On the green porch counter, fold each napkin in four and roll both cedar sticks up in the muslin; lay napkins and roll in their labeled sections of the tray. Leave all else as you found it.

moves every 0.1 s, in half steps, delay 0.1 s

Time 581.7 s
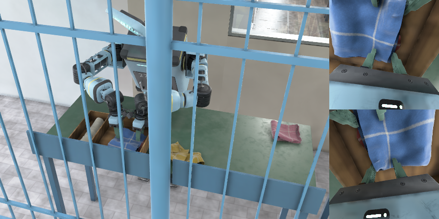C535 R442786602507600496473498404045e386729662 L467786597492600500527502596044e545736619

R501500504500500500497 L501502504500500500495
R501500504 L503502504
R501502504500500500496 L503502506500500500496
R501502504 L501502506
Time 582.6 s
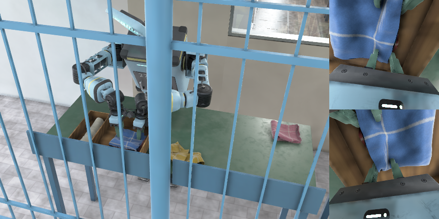C535 R442786603507600496473498404035e385729662 L467787598492600500527502596032e546736619

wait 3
R500492500 L500492500
R500482500 L500482500
R500474500 L500474500
R500470500 L500470500
R500468500 L500468500
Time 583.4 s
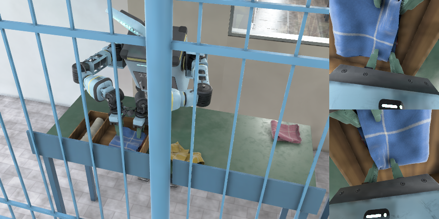C535 R442783603507600496473498404035e385728662 L468783598492600500527502596032e546734619

R500466500 L500466500
R500468500 L500468500
R502470500 L500470500
R500474500 L500474500
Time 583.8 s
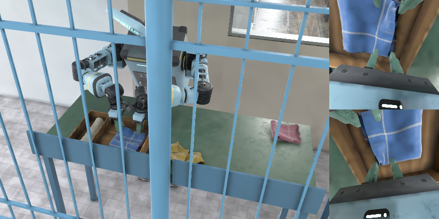C535 R442776603507600496473498404035e385725662 L468776598492600500527502596032e545731619

R500478500 L500478500
R500488500 L500488500
R500496500
hold
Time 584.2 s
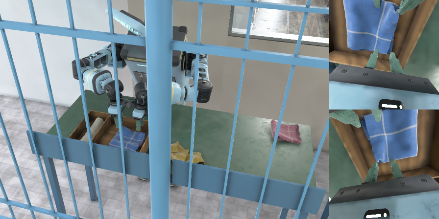C535 R442771603507600496473498404035e386723662 L468772598492600500527502596032e545729619

hold
R500512500e500498500
R498524500502500500500
R498530498504500497500
R498534498504500497500
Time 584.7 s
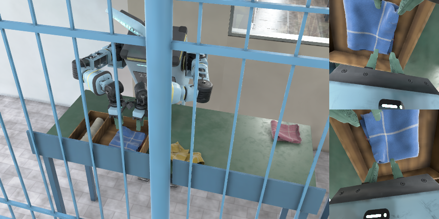C535 R442774603507600496473498404035e386723662 L468772598492600500527502596032e545729619

R498536500504500499500
R498536500504500499500
R500532500504500499500
R500526498504500499500
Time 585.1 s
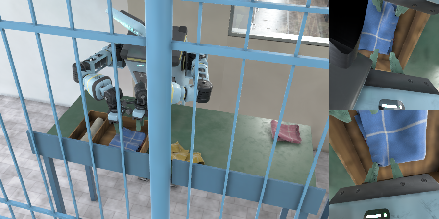C535 R441781603508600500473502404035e386728662 L468772598492600500527502596032e545729619

R500516500
hold
hold
hold
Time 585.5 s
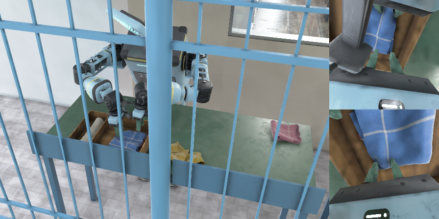C535 R441785603508600501473503404035e387730661 L468772598492600500527502596032e545729619

hold
R500502500
R500504500
R500506500
R500506500
R500506500
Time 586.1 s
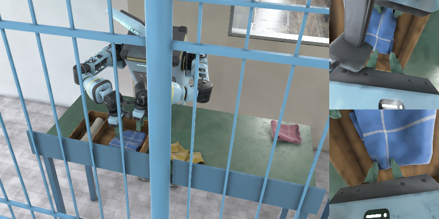C535 R441785603508600501473503404035e387730661 L468772598492600500527502596032e545729619

R500506500
R502506500
R502506500
hold
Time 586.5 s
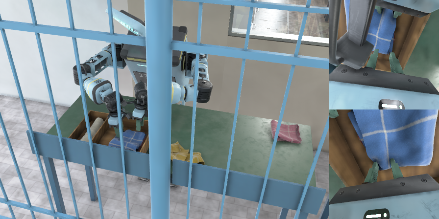C535 R441786603508600501473503404035e387731661 L468772599492600500527502596032e545729619

hold
hold
R500488500
R500474500
R500462500
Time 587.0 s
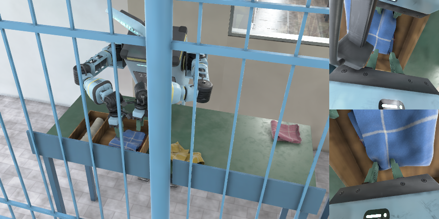C535 R441786603508600501473503404035e387730661 L468772598492600500527502596032e545729619

R500456500
R500458500
R500466500
R500478500
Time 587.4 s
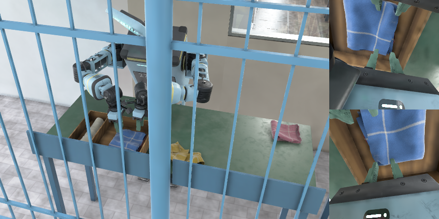C535 R442777603508600501473503404035e387726661 L468772598492600500527502596032e545729619

hold
hold
hold
hold
R497482496498500500500 L501486494498500500503
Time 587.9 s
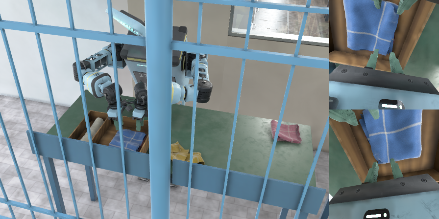C535 R442774603508600501473503404035e387725661 L468772598492600500527502596032e545729619

R495462495494500503500 L502470488498500498504
R491450491491500506500e499464504 L505462483496498499500
R488454490491500506504 L511464478495498497500
R480460487493500507500 L517466469493500495500
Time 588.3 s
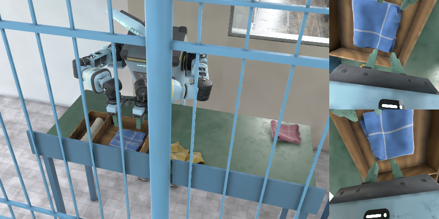C535 R440767602506600496473498404035e387721662 L468766596493600498526504596036e545727619

R471466484495500509505 L520468462493500495504
R465476485495500509500 L524478462493500495500
R468484487495500509500 L525484466493500495500
R478492491 L517492479
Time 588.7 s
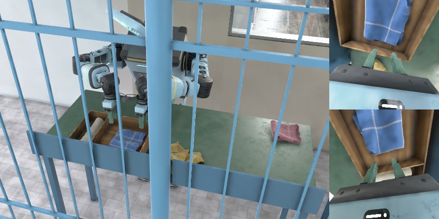C535 R434760599500600492474493404041e387717663 L473760588497600493527508596040e545723620

hold
L500500498
hold
hold
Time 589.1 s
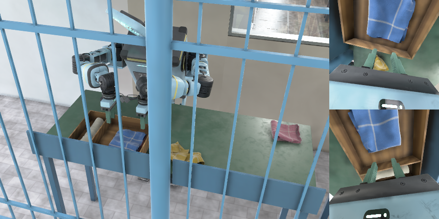C535 R432760598498600492474492404041e386716663 L475759586497600492527509596040e545722620

B500502500
R500500500 B500506500
B500511500
B500515500
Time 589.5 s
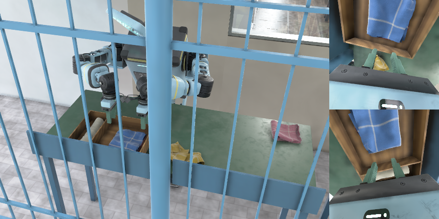C535 R433760598498600492474492404041e387716663 L476759586497600492527509596040e546722619

B500519500
B499523500
B499526500
B499529500
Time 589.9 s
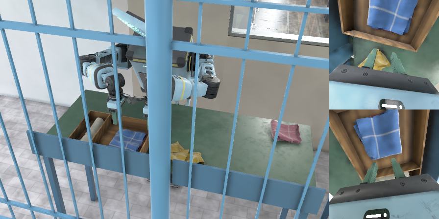C535 R442760595498600492474492404041e395716661 L484759584497600492527509596040e554722617

B500532500
B500534500
B499536500
B499537500
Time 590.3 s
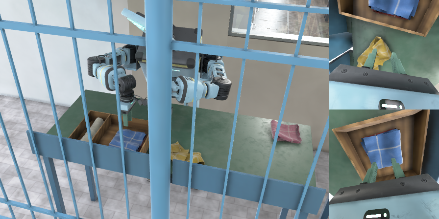C535 R456760592498600492474492404041e408716658 L498759580497600492527509596040e567722614

B499538500
B500538501
B500538501
B499537500
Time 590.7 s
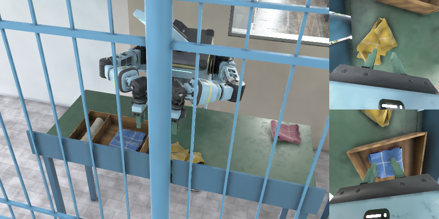C535 R472759588498600492474492404041e424716653 L514759576497600492526509596040e583722610

B499536500
B499534500
B500531500
B500528500
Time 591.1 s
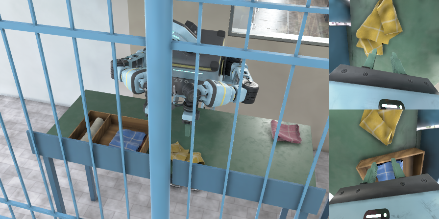C535 R487759584498600492474492404041e439716650 L529759572497600492526509596040e598722606

B500526500
B499522500
B499519500
B500514500
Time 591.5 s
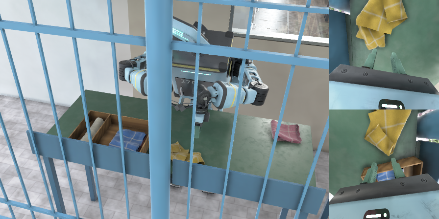C535 R497760581498600492474492404041e450716647 L540759570497600492526509596040e609722603

B500510500
B500506500
hold
hold
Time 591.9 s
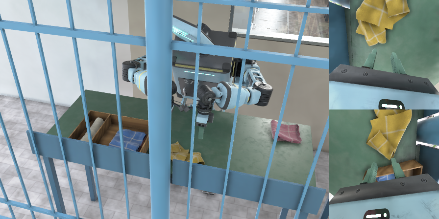C535 R501760580498600492474492404041e455716645 L543759569497600492526509596040e614722602

hold
hold
hold
R506502499500510500500 L504500499
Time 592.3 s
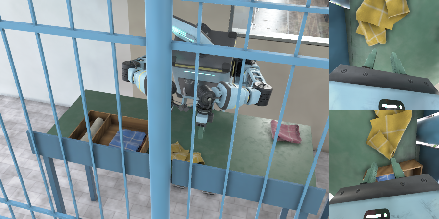C535 R501760580498600492474492404041e455716645 L543759569497600492526509596040e614722602

R512506496502518498500 L506500499
R515510496502522498500 L508500499502500500500
R515512494502524498497 L510502498
R515512494502528498500 L512502498
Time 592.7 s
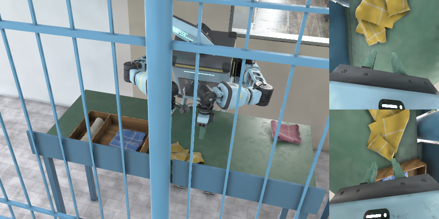C535 R503761580498600493461493408041e457716644 L544759568497600492526508596040e615722602

R517514495502530498500 L512500498
R517516495500530498500 L514500498502500500500
R517520493500532498500 L514502498
R519522493502534498500 L515504496502500498500
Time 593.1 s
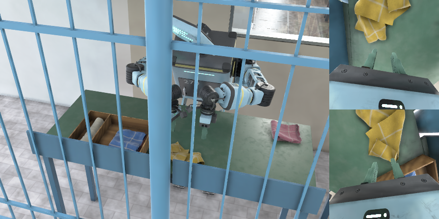C535 R507764578498600494442494419038e460718643 L547759568497600493526507596040e617722602

R519524493502534498497e520508489 L517502495502500498500
R517526493502534498500e517506491 L519502495
R517526495502534498500e515510494 L520504497502500500500
R517528495502534498500e515512494 L519504495504500499500
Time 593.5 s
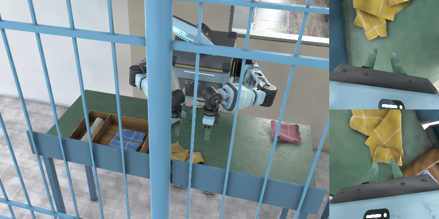C535 R511770577499600496423496437035e464720641 L551760567499600494526506596040e619723602

R517528493502534498500 L517502493
R515530494502532498500 L517506493504500499500
R514532496504528499500 L517508495
R512528496502526500500 L517506493504500497500
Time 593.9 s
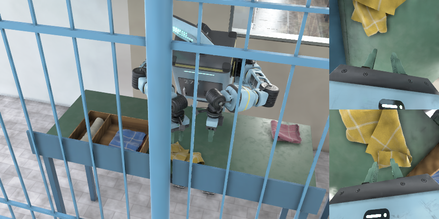C535 R514776576499600498410499457035e468723639 L555761566499600497526503596040e622724602

R512528496502524498497 L517506493
R510526496502524498500 L515506494504500499500
R510524496502522500500 L515506494
R506516497500512500500 L510504496
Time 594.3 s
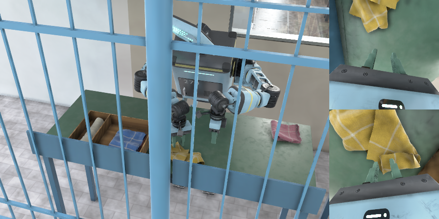C535 R517782575500600500403500475032e471727638 L558762565500600500527500596040e623725602

hold
R498500500500500500500
hold
hold
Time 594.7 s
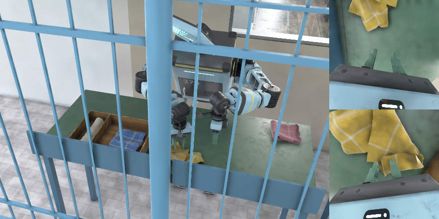C535 R517783575500600500402500478032e472728638 L559763564500600500527500596040e624725602

R500506502
R500512502
R498518502
R498518500
R498518500
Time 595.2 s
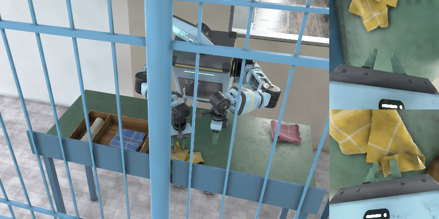C535 R517785575500600500402500478032e471729638 L559763564500600500527500596040e624725602

R500516500
hold
hold
hold
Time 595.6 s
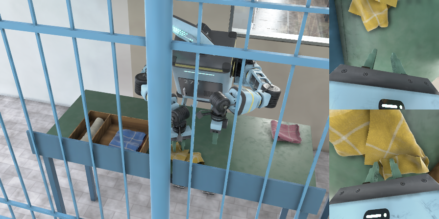C535 R517789575500600500402500478032e471731638 L559763564500600500527500596040e624725602

R500500502500500500496
R500500502500500500490
R502500500
hold
